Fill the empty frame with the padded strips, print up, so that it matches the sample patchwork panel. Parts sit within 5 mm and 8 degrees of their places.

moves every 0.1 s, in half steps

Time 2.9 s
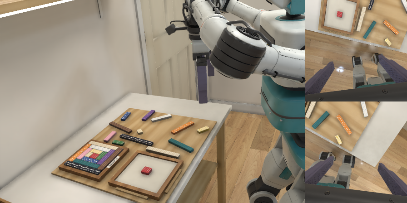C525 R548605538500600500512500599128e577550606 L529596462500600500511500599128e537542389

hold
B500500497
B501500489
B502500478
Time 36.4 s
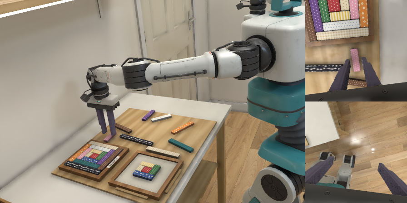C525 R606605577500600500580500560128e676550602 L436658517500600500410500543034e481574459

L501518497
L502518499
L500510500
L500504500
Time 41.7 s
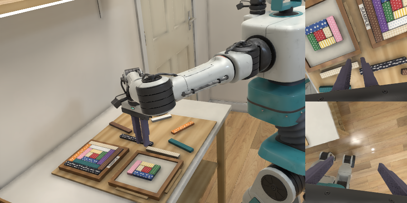C525 R606605577500600500580500560128e676550602 L475653487500600499426500568034e495572413

L529500610502526499500
L529500610502526499500e451494595
L529500610500526500500e457492600
L528500612501526502500e466494604
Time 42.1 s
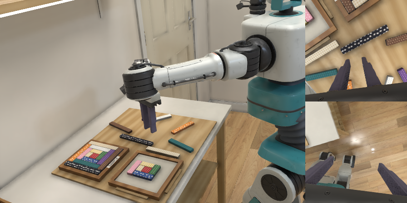C525 R606606577500600500580500560128e676550602 L482653511500600499441501581034e484571435

L530500611502526499500e479496605
L530498611502526499500
L528502608503524501500
L527514599503524501500
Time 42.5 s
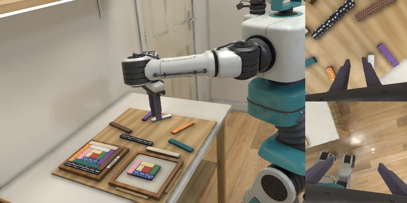C525 R606605577500600500580500560128e676550602 L487653532500600500455500589034e481571459

L523524585500522500500
L515524561500516500500
L510516539503510501500
L505508518503506501500
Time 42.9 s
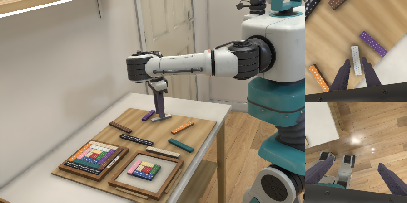C525 R606605577500600500580500560128e676550602 L492658547500600500467500595034e483574473

hold
hold
hold
hold
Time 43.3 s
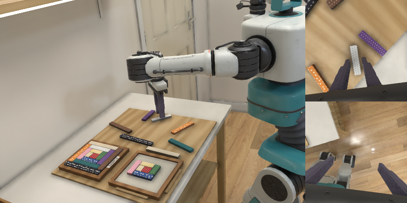C525 R606605577500600500580500560128e676550602 L492658547500600500468500595034e483574474

L500510500
L502518499
L501518497e500498500
L499510498e500498500
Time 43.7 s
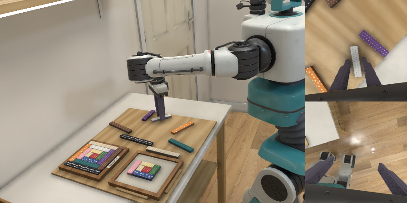C525 R606606577500600500580500560128e676550602 L492661546500600500468500595034e483574474

Le500498500
hold
hold
L500500500500500500482
hold
